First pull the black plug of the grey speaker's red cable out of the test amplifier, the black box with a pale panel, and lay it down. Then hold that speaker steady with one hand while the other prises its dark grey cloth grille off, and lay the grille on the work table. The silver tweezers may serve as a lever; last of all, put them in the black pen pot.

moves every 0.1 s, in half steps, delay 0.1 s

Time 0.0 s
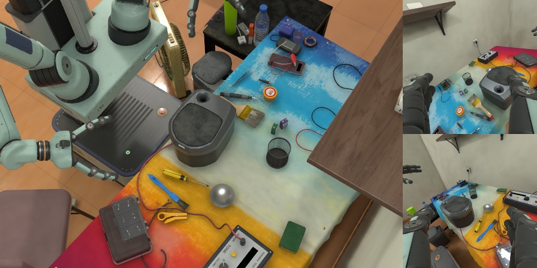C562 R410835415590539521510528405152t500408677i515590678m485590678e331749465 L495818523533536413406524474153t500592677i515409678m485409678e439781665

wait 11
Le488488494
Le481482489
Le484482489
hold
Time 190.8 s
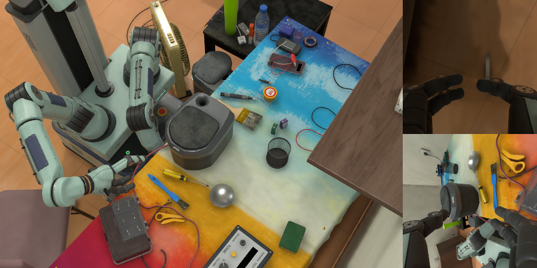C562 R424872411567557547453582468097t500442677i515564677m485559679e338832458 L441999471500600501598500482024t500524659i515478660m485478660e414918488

Le456514501
Le473512501
hold
hold
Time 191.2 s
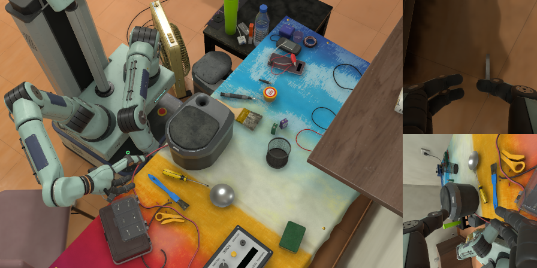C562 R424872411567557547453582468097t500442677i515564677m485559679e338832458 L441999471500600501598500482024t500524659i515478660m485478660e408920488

hold
L503500500
L513502497
L526504495498502501500e514508499
L541510494498504501500e522518499
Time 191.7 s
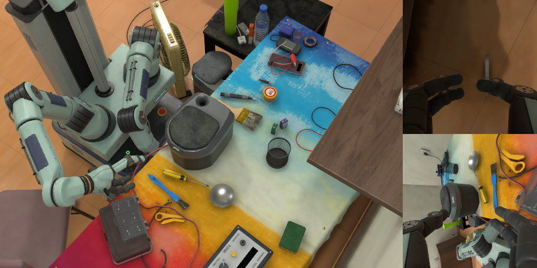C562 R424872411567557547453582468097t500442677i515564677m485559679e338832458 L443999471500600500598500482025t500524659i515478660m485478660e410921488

L549516492499506498500e533524497
L541522491e530526500
L524526494500502500500e520532500
L510526497
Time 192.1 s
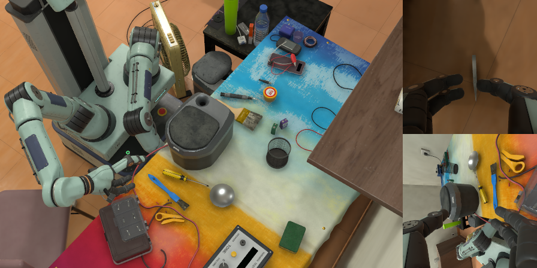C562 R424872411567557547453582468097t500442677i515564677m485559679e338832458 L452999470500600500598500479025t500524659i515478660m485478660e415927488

L506522501
L502512499
hold
hold
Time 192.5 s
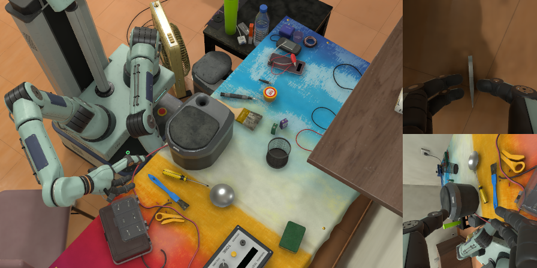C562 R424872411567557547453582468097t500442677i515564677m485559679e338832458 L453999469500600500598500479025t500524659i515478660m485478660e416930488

hold
L501502502
L505504504
L506506505
L505508504
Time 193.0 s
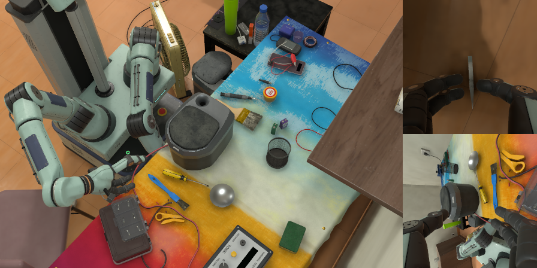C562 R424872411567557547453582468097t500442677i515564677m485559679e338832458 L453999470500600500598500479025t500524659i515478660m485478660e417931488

L502508503
L501510502
L500510500
L500510500
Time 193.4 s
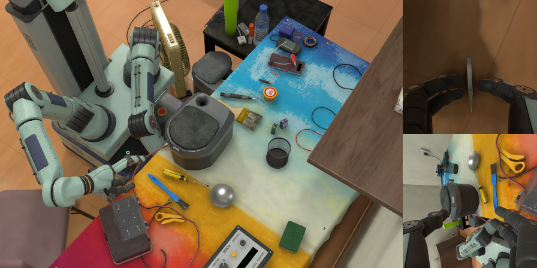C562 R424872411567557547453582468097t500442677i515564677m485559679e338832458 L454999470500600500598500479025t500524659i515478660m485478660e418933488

L500508500
L500508500
L500508500
L500510500
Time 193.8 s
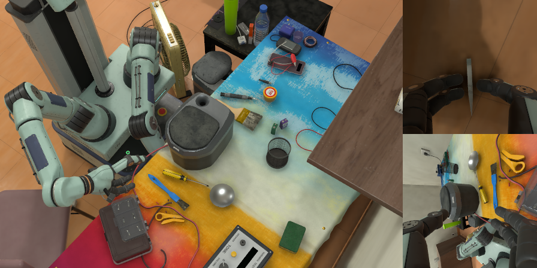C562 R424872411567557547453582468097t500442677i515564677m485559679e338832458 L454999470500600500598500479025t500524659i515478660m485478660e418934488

L500510500
L500510500
L500508500
L500506500
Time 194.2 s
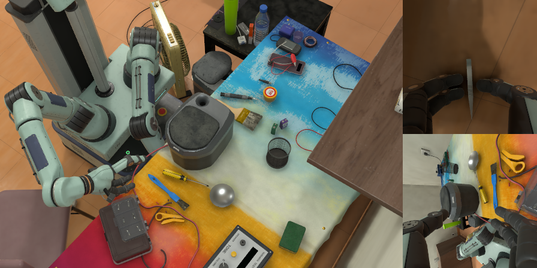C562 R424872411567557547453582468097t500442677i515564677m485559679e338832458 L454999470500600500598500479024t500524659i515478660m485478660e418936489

L500500500
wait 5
Lt500498500i500502500m500502500
Lt500495500i500505500m500505500
hold
Lt500496500i500505500m500505500
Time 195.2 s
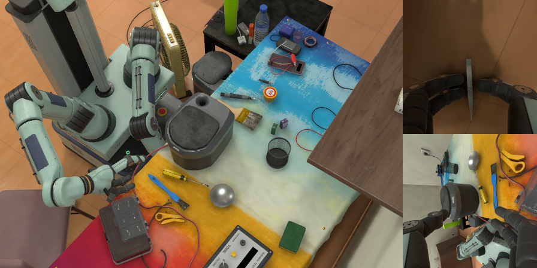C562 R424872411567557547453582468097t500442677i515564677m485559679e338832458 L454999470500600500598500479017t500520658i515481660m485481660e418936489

Lt500497500i500505500m500505500
Lt500497500i500505500
Lt500497500i500505500m500505500
Lt500497500i500505500m500505500
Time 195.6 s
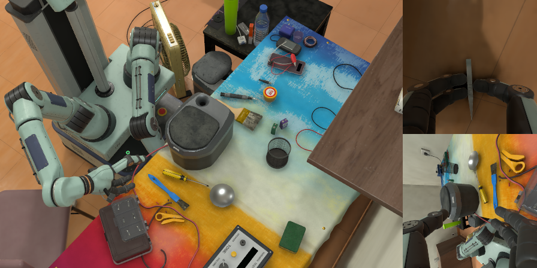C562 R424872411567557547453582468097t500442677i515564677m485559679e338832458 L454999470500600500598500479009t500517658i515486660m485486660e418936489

Lt500496500i500505500
Lt500500499i500500499m500500499
Lt500498498i500501499m500501499
Lt500495496i500503497m500504497
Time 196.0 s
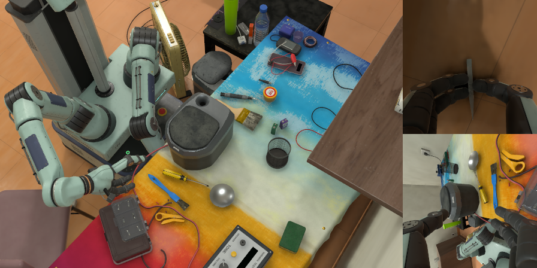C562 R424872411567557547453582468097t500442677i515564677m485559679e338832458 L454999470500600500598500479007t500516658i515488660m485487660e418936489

L500502500t500494496i500505497m500505497
Lt500494497m500506497
Li500505498
hold
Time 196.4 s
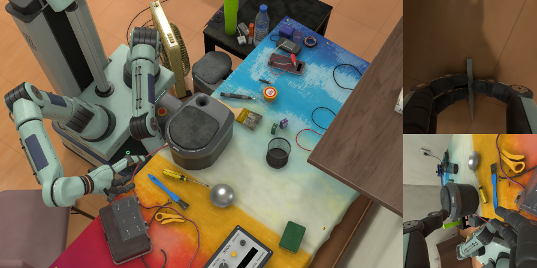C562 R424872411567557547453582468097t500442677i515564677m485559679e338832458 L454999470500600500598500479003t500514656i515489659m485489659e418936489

hold
L500500500i500504499m500503499
Lt500499500i500501500m500501500
Lt500500501i500500501m500500501
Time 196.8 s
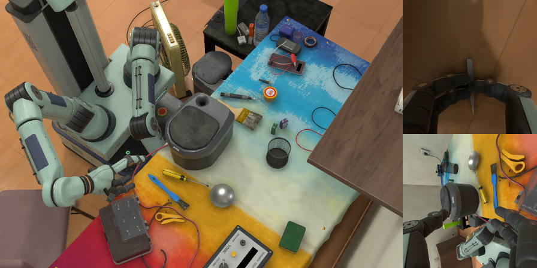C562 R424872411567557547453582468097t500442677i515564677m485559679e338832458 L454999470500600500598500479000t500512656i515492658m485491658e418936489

L500498500t500499501
L500496500m500501501
L500492500i500501500
L500488500t500499500i500502500
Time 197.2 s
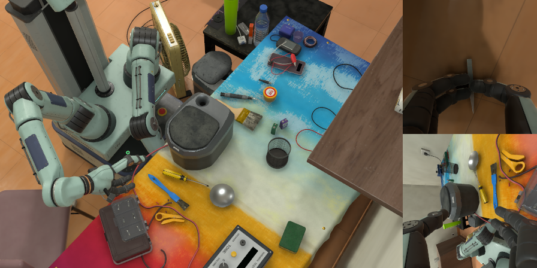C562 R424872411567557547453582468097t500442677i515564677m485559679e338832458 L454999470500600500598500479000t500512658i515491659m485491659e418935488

L500482500m500502500
L500480500
L500486500t500498499i500502499
hold
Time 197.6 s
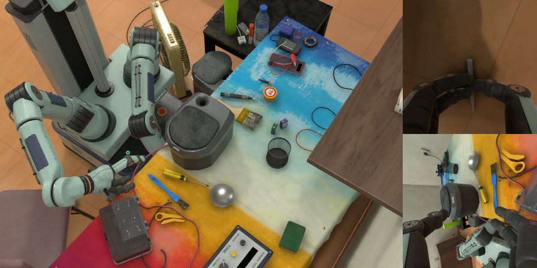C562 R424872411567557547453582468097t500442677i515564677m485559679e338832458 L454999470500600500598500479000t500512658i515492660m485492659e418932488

hold
L500508500
L500516500
L500520500
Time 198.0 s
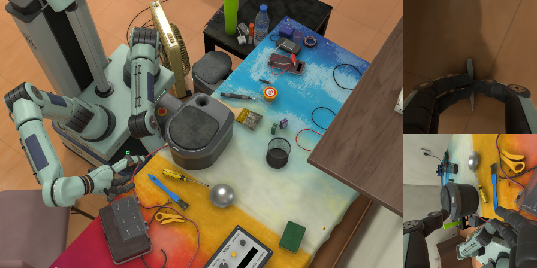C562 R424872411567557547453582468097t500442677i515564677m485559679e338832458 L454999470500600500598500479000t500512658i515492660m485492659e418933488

L500516500
L500512500
L500508500
L500504500
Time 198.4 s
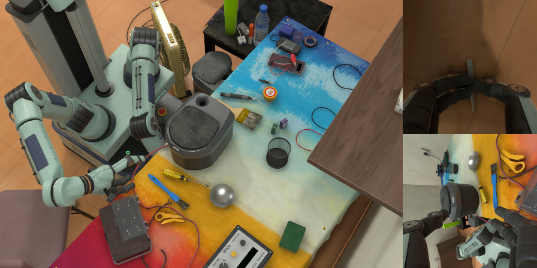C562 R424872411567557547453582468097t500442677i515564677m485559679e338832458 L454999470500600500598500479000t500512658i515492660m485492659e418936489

L500502500
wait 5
Lt500499500i500500499m500500499
L500500500t500504500i500494500m500494500
Lt500510502i500488501m500488501
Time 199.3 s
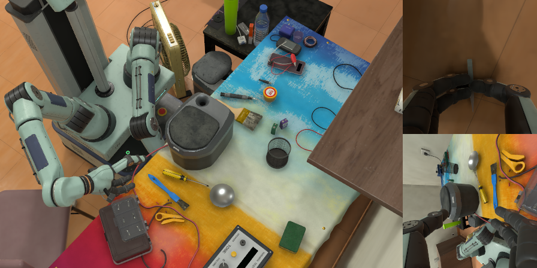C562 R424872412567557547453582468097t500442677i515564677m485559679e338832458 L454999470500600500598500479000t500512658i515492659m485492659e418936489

Lt500512502i500486501m500486501
L498500501t500511502
L500498500t500507501
L500498500t500505500
